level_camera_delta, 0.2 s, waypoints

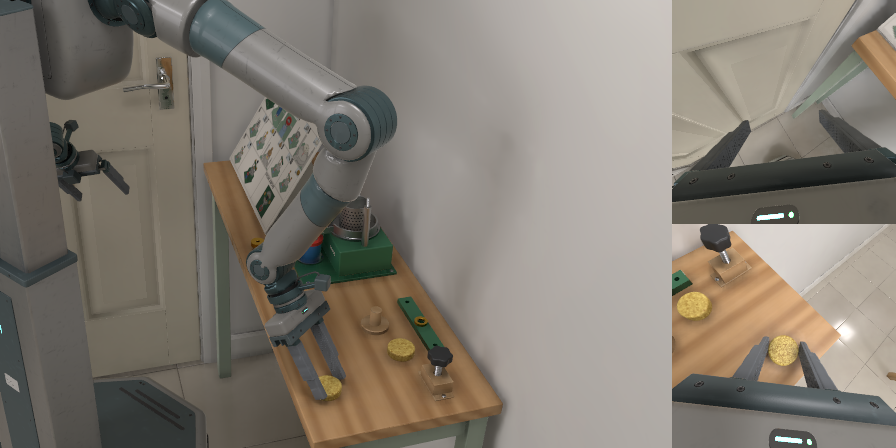R 40 1035 1134, 45 85 -29, -53 -1 -85, 55. L -569 1071 1876, 29 81 50, 96 -27 -12, 128. Base. Camera 1059, 3 52 85, 100 -5 0

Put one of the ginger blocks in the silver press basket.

R500498500500500500497 B500500500
